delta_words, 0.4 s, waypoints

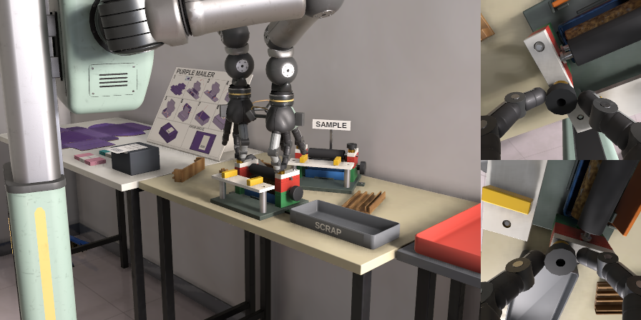R 96 362 1374, 0 100 0, 43 0 90, 28, tips 0 -23 145, 23 98 133, 0 22 146, -23 103 129. L -5 360 1489, 0 100 0, 22 0 -98, 28, tips 0 25 144, 23 -102 129, 0 -21 146, -23 -100 132. Base. Camera 485, 0 25 97, 100 1 0

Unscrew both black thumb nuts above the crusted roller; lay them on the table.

R right 0 ccw 6 close 22t500530486i500497503m500456475r500494505 L right 0 ccw 18 close 21t500482494i500504504m500528487r500501500 B500500500
